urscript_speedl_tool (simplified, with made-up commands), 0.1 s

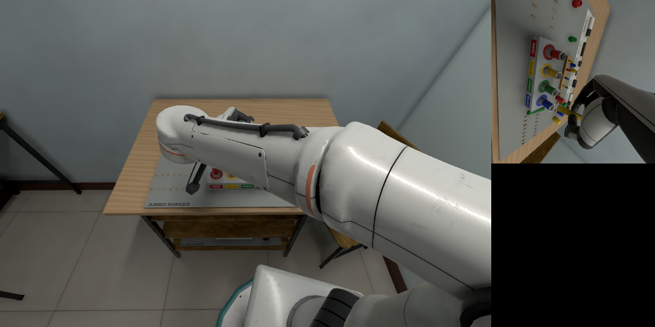R 44 452 425, 83 53 19, -41 34 85, 0, tips 25 52 154, 26 81 156, 9 64 89, -14 60 80, -31 59 73. Camera 1435, 0 77 63, 100 0 0

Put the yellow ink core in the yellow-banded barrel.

speedl(in_tool([0.018, 0.034, -0.097, 0.16, -0.43, 0.53]), a=5)
rq_move(255)
set_thumb([0.000, 0.000, 0.000])
set_index([0.000, 0.000, 0.000])
set_middle([0.000, 0.000, 0.000])
set_ring([0.000, 0.000, 0.000])
set_little([0.000, 0.000, 0.000])
